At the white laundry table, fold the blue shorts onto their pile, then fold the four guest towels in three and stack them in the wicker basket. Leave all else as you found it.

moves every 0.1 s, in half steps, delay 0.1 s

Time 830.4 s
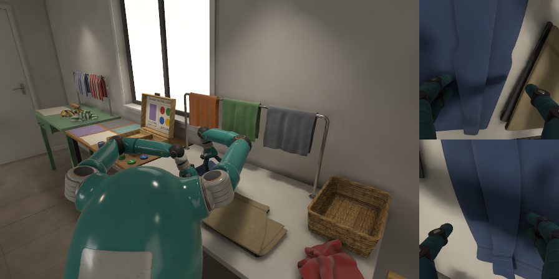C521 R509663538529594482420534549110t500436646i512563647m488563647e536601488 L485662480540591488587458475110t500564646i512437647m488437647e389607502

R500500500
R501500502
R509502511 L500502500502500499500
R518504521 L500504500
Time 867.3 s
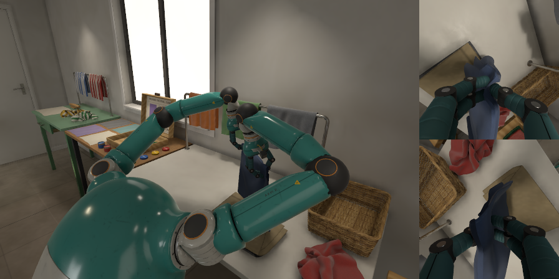C521 R548604431530595507407531478002t500490643i512509644m488509645e569569366 L537598479530595507592469522000t500508642i512493644m488492645e450568487

hold
hold
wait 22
B493497500
B479490500
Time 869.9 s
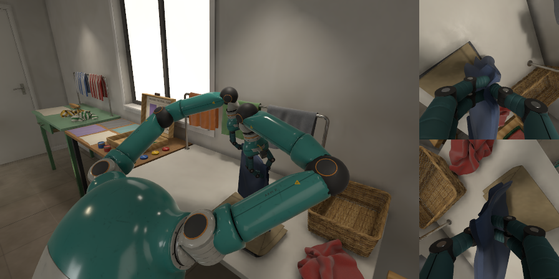C521 R548604431530595507407531478002t500490643i512509644m488509645e569569366 L537598479530595507592469522000t500508642i512493644m488492645e450568487

B466484500
B458481500
B458481499
B467485499
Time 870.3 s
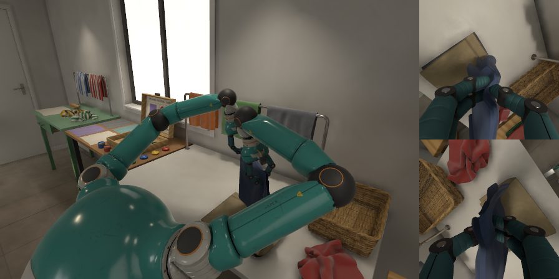C521 R545604417530595507407531478002t500490643i512509644m488509645e565569352 L533598465530595507592469522000t500508642i512493644m488492645e447568473

B482492500
hold
hold
hold
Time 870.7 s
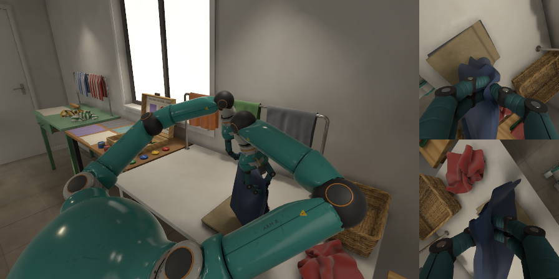C521 R542604406530595507408531478002t500490643i512509644m488509645e563569341 L531598454530595508592469522000t500508642i512493644m488492645e444568463

hold
hold
hold
hold
